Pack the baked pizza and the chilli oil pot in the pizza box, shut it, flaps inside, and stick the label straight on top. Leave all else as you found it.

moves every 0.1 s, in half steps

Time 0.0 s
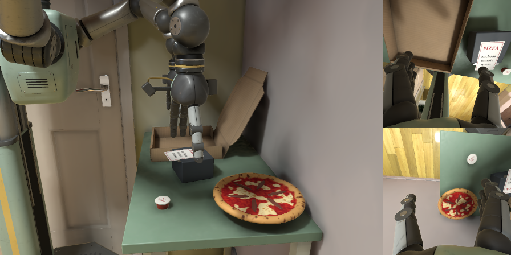C518 R502551393500600501476499597126t500425645i523574647m500574647r477574647e435456367 L490562502500600500524501403126t500576645i523426647m500426647r477426647e452465561

R497498503 L497498503
B500497500
B502488501
B503476503
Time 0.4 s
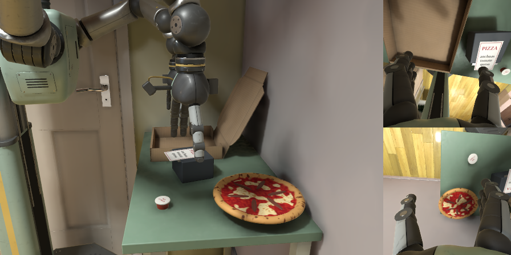C518 R503550391500600500476500597126t500425645i523574647m500574647r477574647e436456365 L491562501500600500524500403126t500576645i523426647m500426647r477426647e452465560

B505464504
R502504490 B506455505
L500500492 B507448505
B507445505
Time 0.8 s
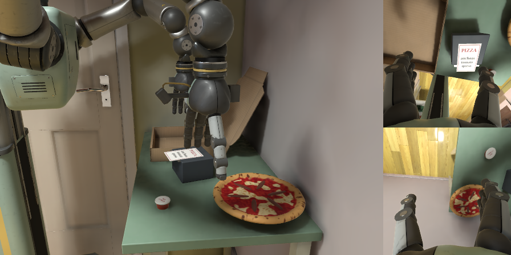C518 R513551373500600501475499597126t500425645i523574647m500574647r477574647e444457349 L499562482499600500525501403126t500576645i523426647m500426647r477426647e458465543

B507445505
B507448506
B506454505
B505461504
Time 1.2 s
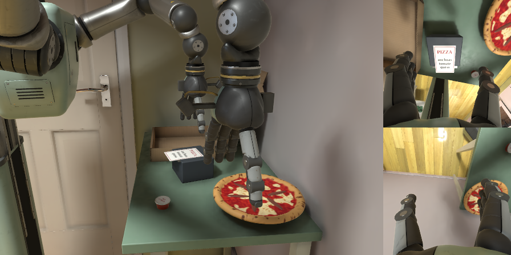C518 R522551354500600501473499596126t500425645i523574647m500574647r477574647e455456329 L507562464499600501527501404126t500576645i523426647m500426647r477426647e465465524

B504471503
B502482502
hold
hold
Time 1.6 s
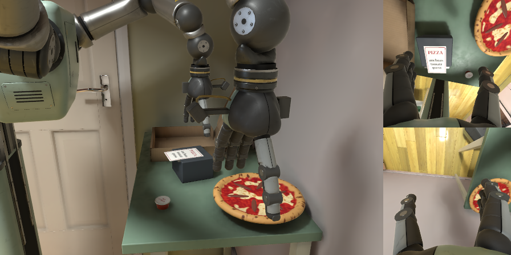C518 R525551349500600501473499596126t500425645i523574647m500574647r477574647e458456322 L509562458499600501527501404126t500576645i523426647m500426647r477426647e468465516

hold
hold
hold
hold
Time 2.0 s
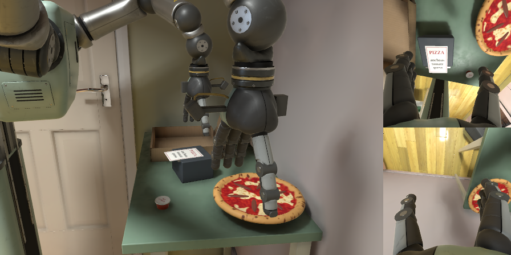C518 R525551350500600501473499596126t500425645i523574647m500574647r477574647e458456322 L509562459500600500527501404126t500576645i523426647m500426647r477426647e468465516

R497498500 L497498500
hold
hold
hold
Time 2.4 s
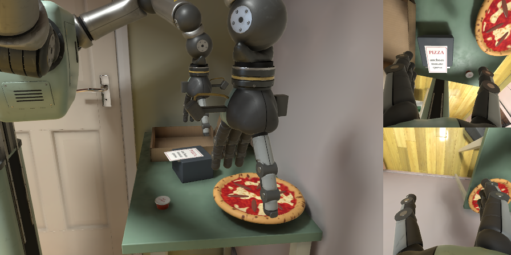C518 R525551350500600501473499596126t500425645i523574647m500574647r477574647e458456322 L509562459500600500527501404126t500576645i523426647m500426647r477426647e468465516

hold
R497500497
R496498496501502499500
R496498493504504499500
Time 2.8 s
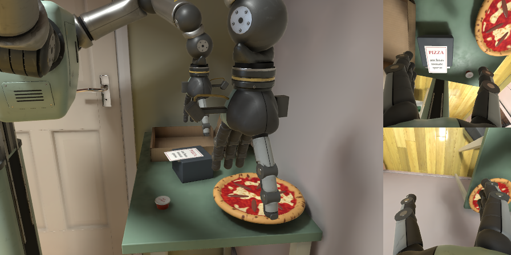C518 R525551349501600502474498597126t500425645i523574647m500574647r477574647e458457321 L509562459499600500527501404126t500576645i523426647m500426647r477426647e468465516

R496498490504504499500
R498500486506504497500
R496502482509506497500e486512486
R495504480510506499500
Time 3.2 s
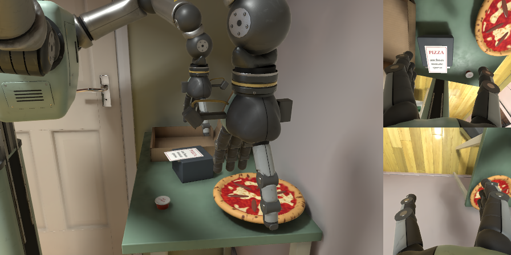C518 R525552345502600507478493597126t500425645i523574647m500574647r477574647e455460318 L509562459500600500527501404126t500576645i523426647m500426647r477426647e468465516

R495506480511506497500
R493510481513508496500
R493512481514508498500
R495516483517508498500
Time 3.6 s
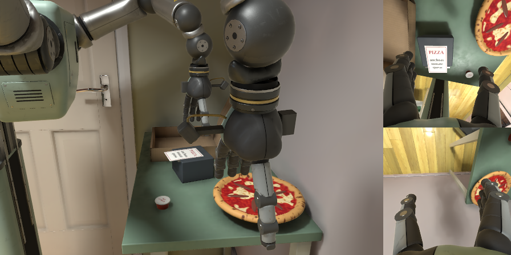C518 R524554341504598518483483597126t500425645i523574647m500574647r477574647e450466312 L509562459500600500527501404126t500576645i523426647m500426647r477426647e468465516

R496522487518506496500
R496526493520506498500
R494530500520504498500e488550478
R498532507521502496500e492558480
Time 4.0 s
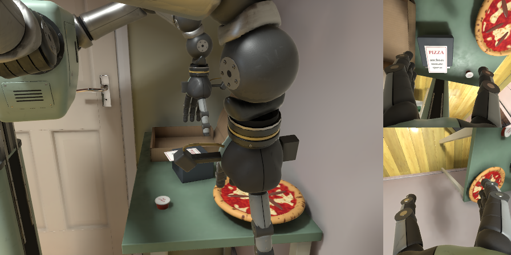C518 R524561340507594533486469594126t500425645i523574647m500574647r477574647e446476307 L509562459500600500527501404126t500576645i523426647m500426647r477426647e468465516

R502536517523500498500e499564482
R505538526523500498500e507568487
R509538536524496496500e510568490
R513538546524494496500e518568496
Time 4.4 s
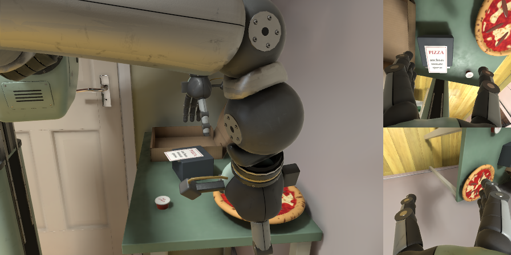C518 R527569347508587549483452586126t500425645i523574647m500574647r477574647e446489304 L509562459500600500527501404126t500576645i523426647m500426647r477426647e468465516

R517536556521492496500e528570501
R520532564520488495500e534566507
R522526573520486495500e539560512
R522524578520484495500e543552517
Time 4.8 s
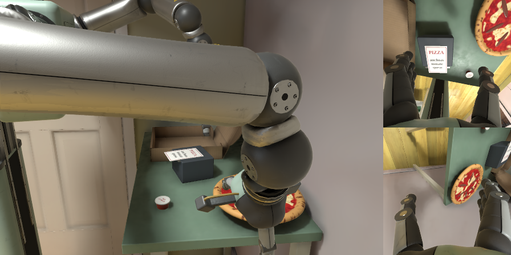C518 R531576361505578563474440576126t500425645i523574647m500574647r477574647e452502305 L509562459500600500527501404126t500576645i523426647m500426647r477426647e468465516

R528516584517482492500e550546524
R530510590514480492500e561540530
R529506588513480493500e561532535
R529498586510478490500e558520538
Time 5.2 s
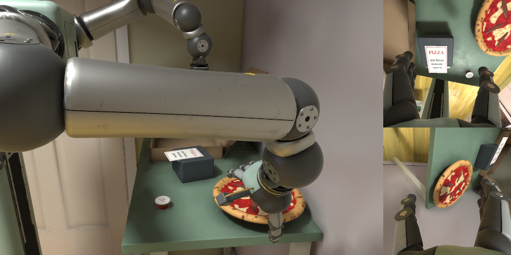C518 R538578380499570571460435564126t500425645i523574647m500574647r477574647e463510311 L509562459500600500527501404126t500576645i523426647m500426647r477426647e468465516

R526494583507478490500e563510540
R525488576503480492500e561500541
R524486568500482494500e557492545
R521486557496486496500e554486542
